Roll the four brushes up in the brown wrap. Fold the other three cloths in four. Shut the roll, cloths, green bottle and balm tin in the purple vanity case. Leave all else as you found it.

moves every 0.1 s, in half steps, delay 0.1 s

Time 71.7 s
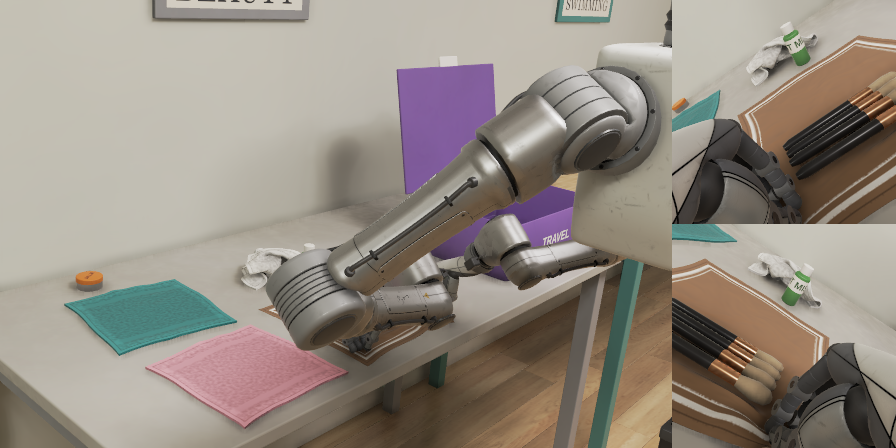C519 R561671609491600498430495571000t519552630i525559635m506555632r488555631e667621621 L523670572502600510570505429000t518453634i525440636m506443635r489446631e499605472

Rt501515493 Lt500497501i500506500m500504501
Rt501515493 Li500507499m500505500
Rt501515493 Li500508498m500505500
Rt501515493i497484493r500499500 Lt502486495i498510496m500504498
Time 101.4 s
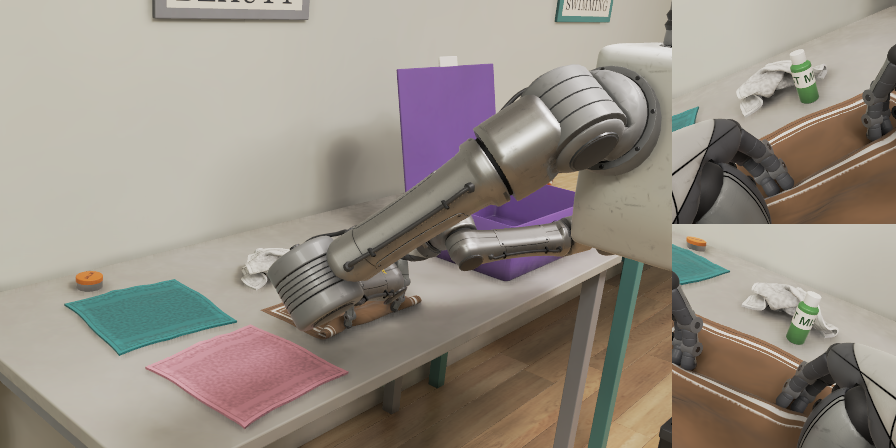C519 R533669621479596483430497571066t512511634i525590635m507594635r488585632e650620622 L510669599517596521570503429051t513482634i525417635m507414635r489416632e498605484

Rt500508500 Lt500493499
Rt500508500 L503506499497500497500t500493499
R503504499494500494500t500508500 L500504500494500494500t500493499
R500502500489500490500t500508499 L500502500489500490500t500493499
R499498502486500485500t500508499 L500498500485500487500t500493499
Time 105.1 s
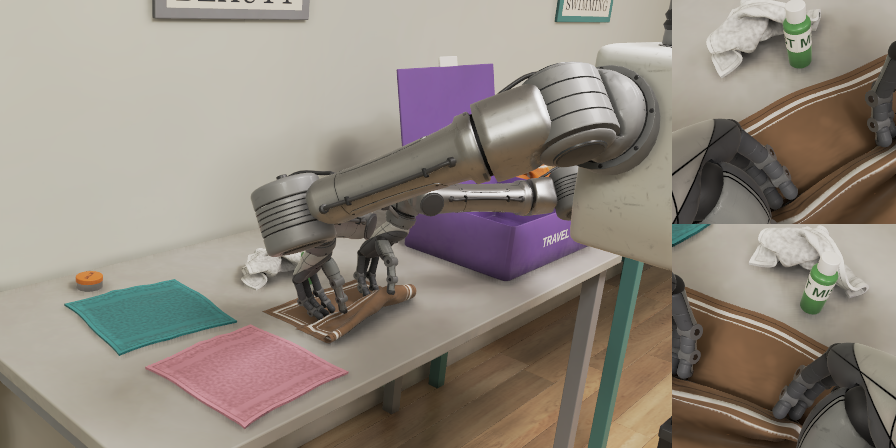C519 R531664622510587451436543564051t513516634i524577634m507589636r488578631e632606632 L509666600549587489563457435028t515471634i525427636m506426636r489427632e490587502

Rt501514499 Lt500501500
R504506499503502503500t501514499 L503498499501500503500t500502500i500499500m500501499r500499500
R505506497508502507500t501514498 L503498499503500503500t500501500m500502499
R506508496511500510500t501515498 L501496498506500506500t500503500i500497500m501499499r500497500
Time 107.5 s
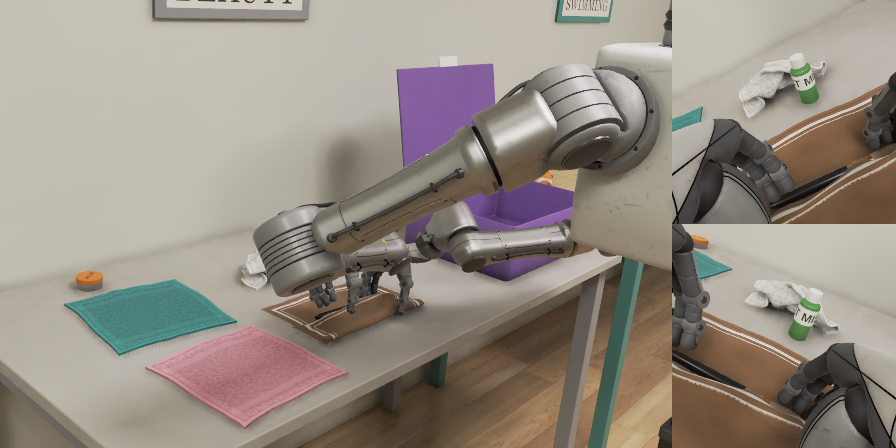C519 R534669620479596483430498571076t511505634i525596635m507597635r488597631e651620622 L511661597518598511570495429045t514480634i525419635m507419635r489418631e492596490

R502484501m500499500 L508496496501500503500t500496500i500502500
R502466501t500502500i500499500r500499500 L512494489503500503500t500499500i500501500
R503458499t500504500i499498500 L516492484505502504500t500499500r500502500
R503462497t500501500i500499500m500499500 L516492484506502506500t500495499i500503500m500502500r500503500
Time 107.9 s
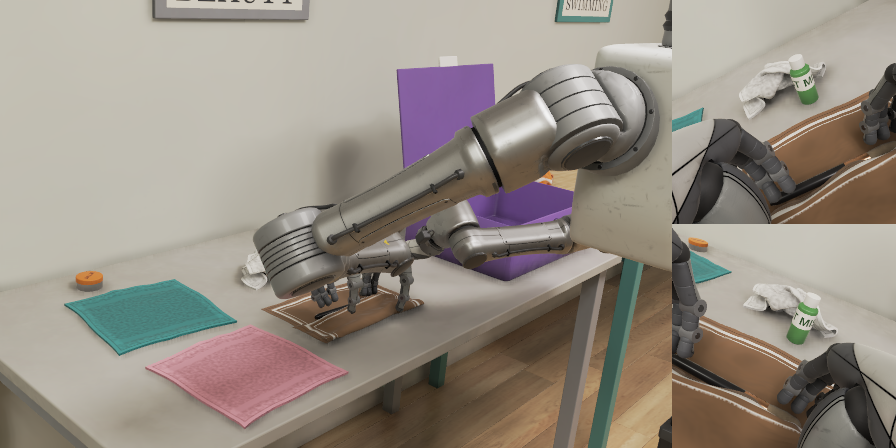C519 R534665620479596483430498571074t511506634i525595635m507596635r488596631e651619624 L512660596517598512570497429041t514477634i525420635m507420635r489419631e493597488

R503474497t500502500i500499500r500498500 L515496486504500506500t500499500i500501500m500501500r500501500
R504488495t500506500i500496500m500497500r500496500 L512500489505500504500t500499500i500503500m500503500r500502500
R504496493502500501500t500502500i500498500r500498500 L511500491505500504500t500498500m500501500
R508496490t500503500i500497500m500495500r500496500 L510498489503500503500t500501500i500501500r500501500e502502494
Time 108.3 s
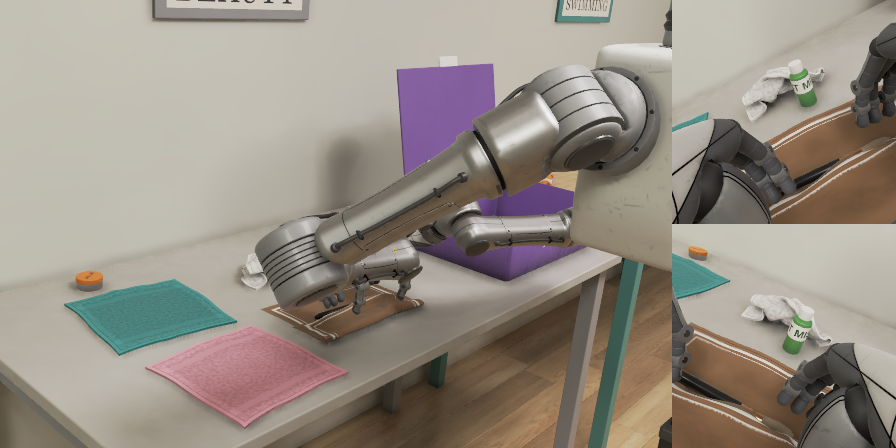C519 R534661619479596483430498571067t512510634i525592635m507594635r488593631e651618625 L515660594513598516570502429037t514475634i525423635m507422635r489422631e494600485

R508496488504500501500t500503500i500496500m500495500r500495500 L512498489503500503500t499500500r500501500e502502494
R511496487504500501500t501504500i500495500m500495500 L509498490505500504500t500496500i500503500m500502500r500501500
R511498487504500501500t501504500i500495500m500495500r500495500 L509500490t500499500i500501500
R511496487504500499500t501504500i500495500m500495500r500495500 L507498492504500501500t500497500i500502500m500501500r500501500
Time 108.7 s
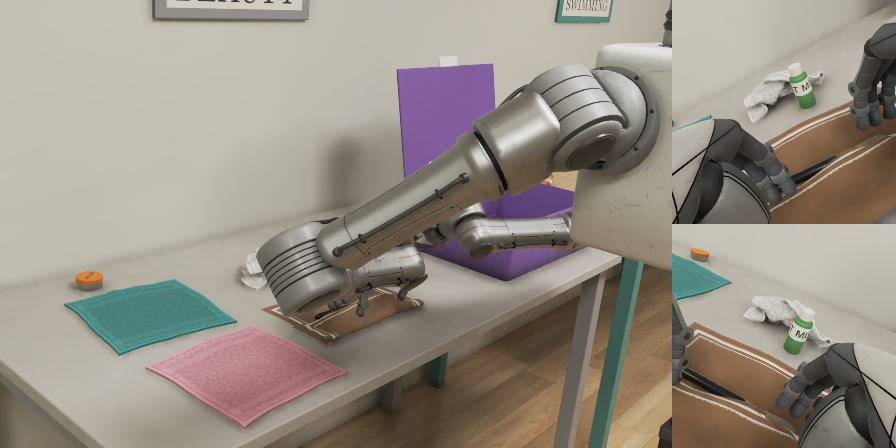C519 R536660617479597486430495571058t513514634i525588635m507589635r488589631e652619623 L517660592511598519570506429033t515473634i525425635m507423635r489423631e495601482

R511498487506500500500t501504500i500495500m500495500r500495500 L506500494504500501500t500501500i500499500m500501500
R511498487506500502500t501504500i500495500m500495500r500495500 L506500494503500503500i499500500
R509498486504500501500t501504500i500495500m500495500r500495500 L508498494503500503500i500499500m500501500
R509498486504500501500t501504500i500495500m500495500r500495500 L508498494i500501500
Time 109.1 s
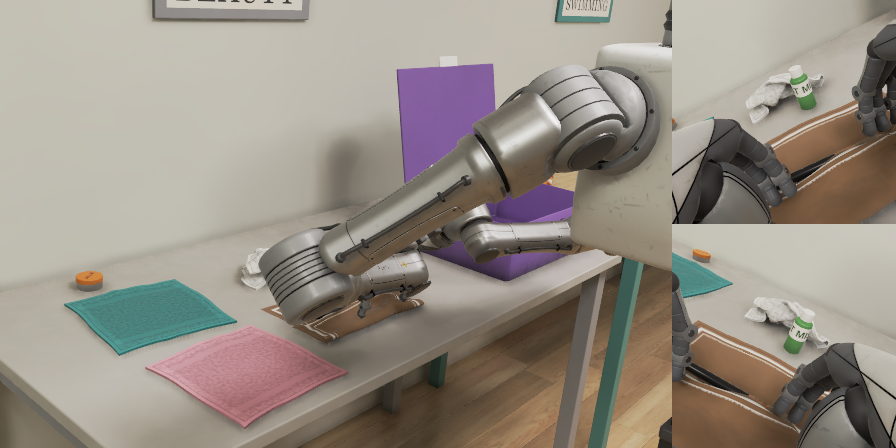C519 R538660614478597489430492571048t513518634i525582635m507582635r488582632e653621622 L518660591509597521570509429032t515473634i524425635m507424635r489424631e496602481

R508498490504500501500i500496500m500496500r500496500 L506498496502500501500
R507500492t501503500m500497500
R506498496502500501500t500501500m500499500
Rt500505499i500496499m500498499 Li500499500
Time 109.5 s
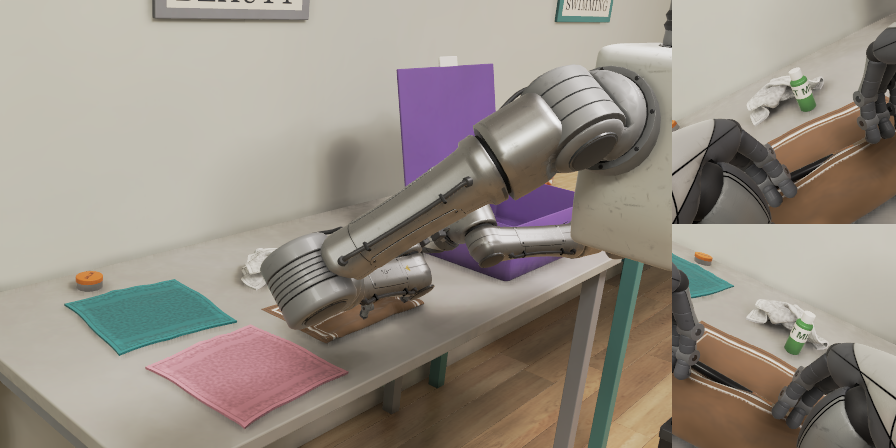C519 R539660612478597491430490571039t514522634i525577635m507577635r488578631e654622620 L518660590509597522570510429032t515474634i525426635m507425635r489424631e496603480

Rt500501500i499500500m500499500
Rt500501500i500499500
Rt500503500i500499500m500499500 Li500501500r500501500
R504498506498500499500t500503500i500499500 L498500508497500501500i500501500m500501500
R508494515495500496500t500501500i500501500m500501500r500501500e500486519 L492502518495500503500
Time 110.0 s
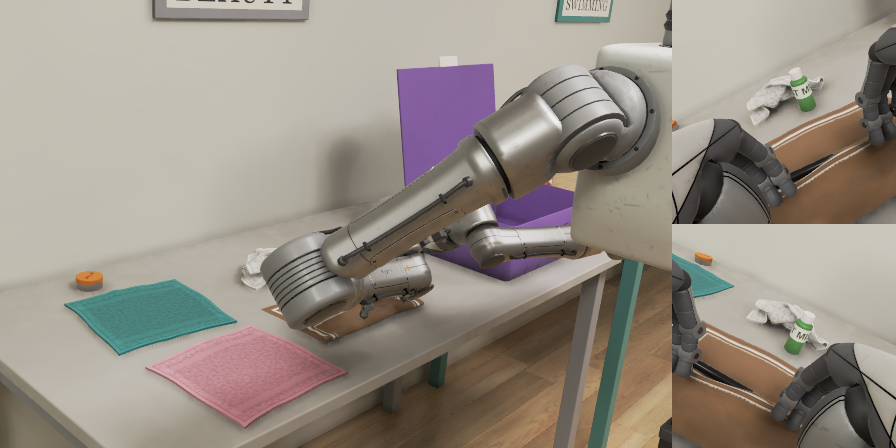C519 R539660613478597491430490571034t515526634i525575635m507576635r488577631e655621621 L518660590509597522570510429032t515474634i525425635m507425635r489424631e496603481

R512492523491500495500t499495500i500506500m500505500r500504500e501478528 L486504529492500504500t500497500i500501500r500501500
R514492528489500494500t500497500i500503500m500502500r500501500 L484506535490500505500t500500501
R515490530490500492500t499495500i500504500m500504500r500503500 L484506535490498505500t500499500i500501500
R514490530490500492500t500498500i500501500m500501500r500501500 L485506533490498505500m500501500e498488550
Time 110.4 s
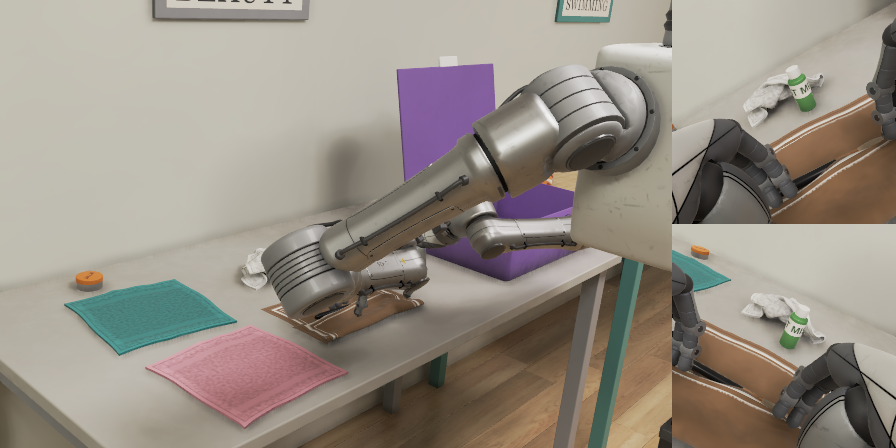C519 R542659618481597485430497571040t514523634i525579635m507579635r488580632e656617626 L515661597506599516570507429030t515473635i525426635m507426635r489426631e496602490

R513490525492500493500t499495500i500505500m500505500r500504500 L488508525492500504500
R510494520493500496500t500499500i500502500m500501500r500501500 L493508516495500503500
R506496515495500496500t499496500i500504500m500504500r500504500 L496510507
R503496509495500496500t500499500i500501500m500501500r500501500 L500512500
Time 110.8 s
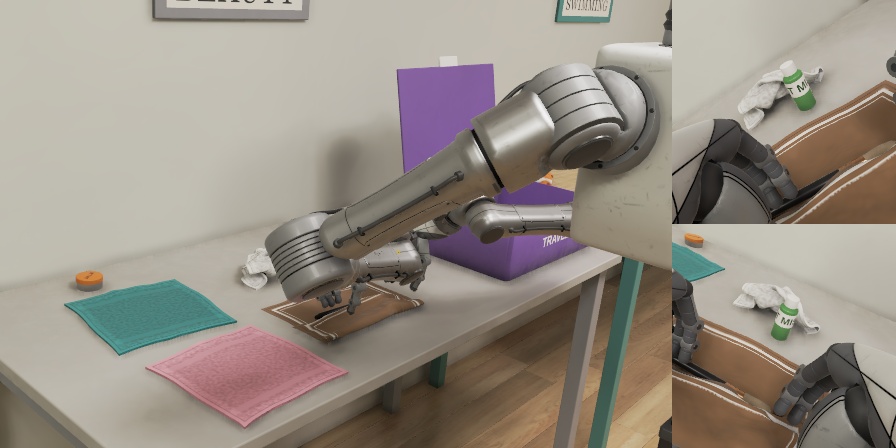C519 R544658623485597479430505571047t514520634i525582635m507582635r488583632e657613630 L512664601504599511570505429029t515472634i525427635m507426635r489426631e496600496

R504498508497500497500t499495500i500504500m500504500r500505500 L501514498
R504498508497500497500t500499500i500501500m500501500r500501500 L501514498
R504498506t499496500i500504500m500504500r500504500 L503514499
R503498505499500497500t500499500i500501500m500501500r500501500 L503514499
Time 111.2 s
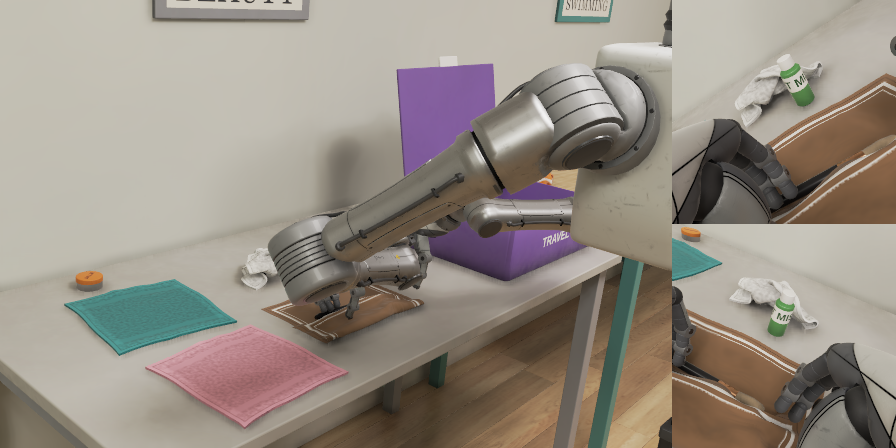C519 R544657624488596476430508571053t513516634i525585635m507585635r488586632e657612631 L512666602504599511570505429028t515471634i525427635m507426635r489426631e497602495

R501500504499500497500t499496500i500504500m500504500r500504500 L501518498
Rt499496500i500504500m500504500r500504500 L499520497t499503501
R499500502 Lt499504501
L501520498t499505502
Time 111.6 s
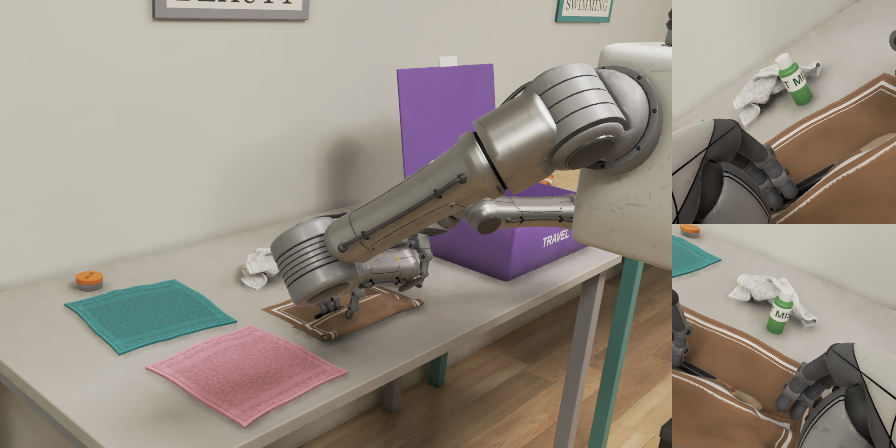C519 R545657625489596476430510571062t512512634i525590635m507590635r488590632e657611632 L512667602504599511570505429026t515469633i525427635m507426635r489426631e498602496

Lt499506502
L501520496t499506502
Lt499507502
hold
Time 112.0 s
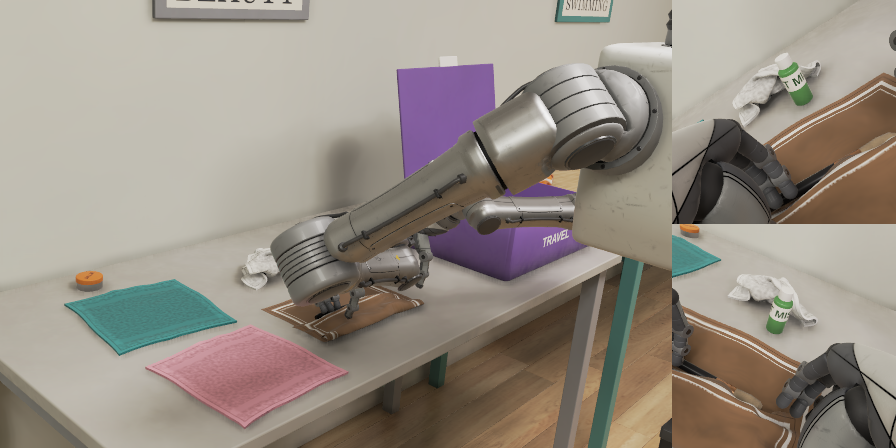C519 R545657625489596476430510571063t512511634i525591635m507591635r488591632e657611632 L512667602504599511570504429026t515469633i525427635m507426635r489426631e497602496

Lt498508502
hold
L502518494503498505500t498509502
L502516494506498508500
L504512493510500509500t498510502
L504510493510500509500
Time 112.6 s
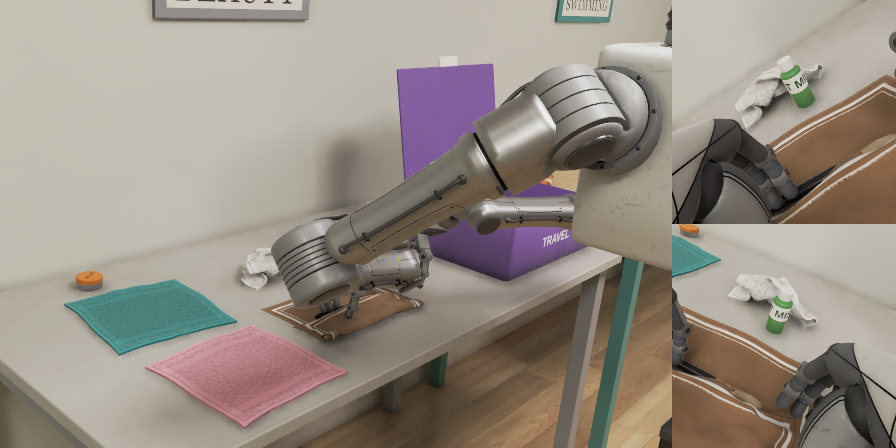C519 R545657625489596476430510571063t512511634i525591635m507591635r488591632e657611632 L512666602501599514570509429027t515470634i525427635m507426635r489426631e498603495

L504510493510500509500t498510502
L502510494506500508500e506510496
L502510494t498511502e503504499
Le504504499
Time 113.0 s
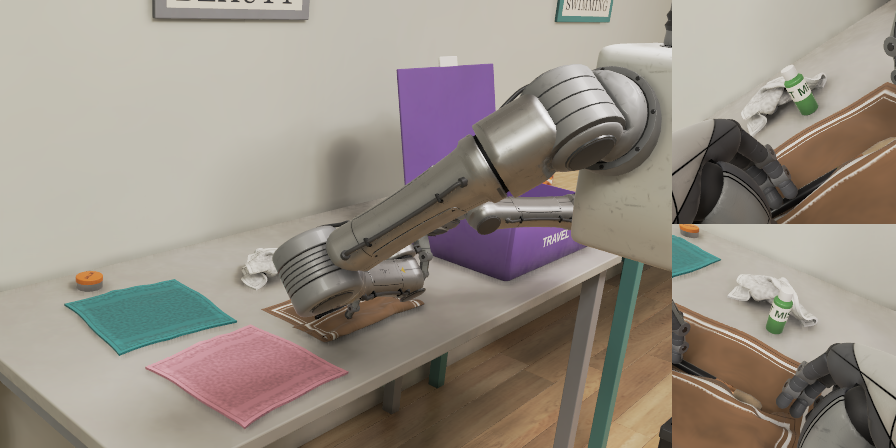C519 R545657625489596476430510571063t512511634i525591635m507591635r488591632e657612632 L512666602497598518569515429028t515471634i525427635m507426635r489426631e499604493

hold
hold
R504498506 L503508497t498512501
R509496511 L503502497
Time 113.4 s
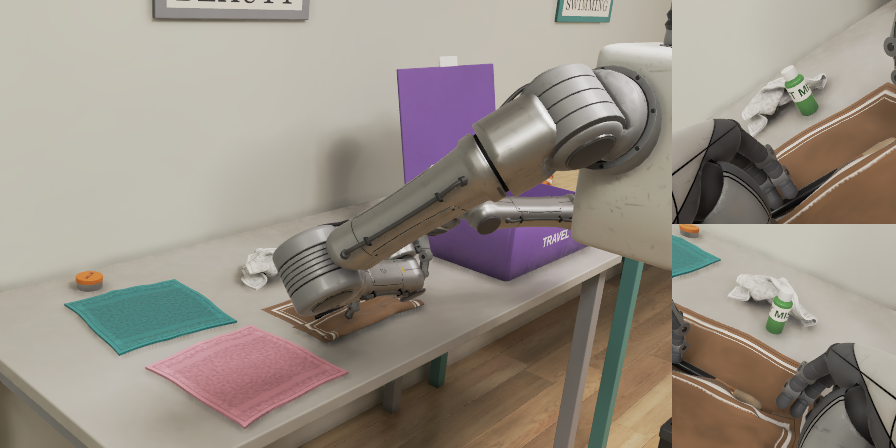C519 R545657626489596476430510571063t512511634i525591635m507591635r488591632e657611632 L512666602497598518569515429028t515471635i525427635m507426635r489426631e499604493

R512496516 L507496498
R513496517 L508492501
R510496516 L510490503500500500500t500498500
R509496511 L510488503497500497500t501492499
